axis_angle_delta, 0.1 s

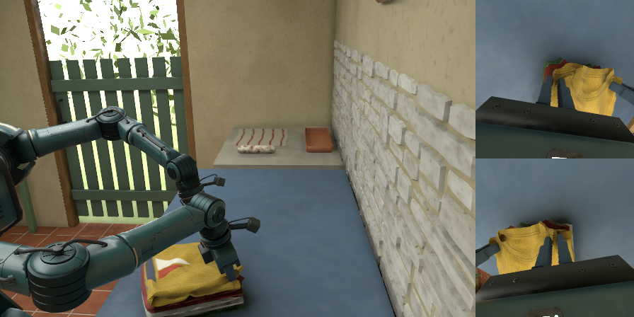R 623 -93 894, 22 28 -94, 21 -95 -23, 12. L 594 69 896, 29 -20 -94, 9 -97 23, 12. Base. Camera 538 -897 1449, 13 94 -32, 99 -16 -4

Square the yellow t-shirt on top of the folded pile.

right position: 0.0 -0.1 0.0; rotation: 0.57 -0.18 0.80 0.1
left position: 0.0 0.1 0.0
base: 0.0 0.0 0.0
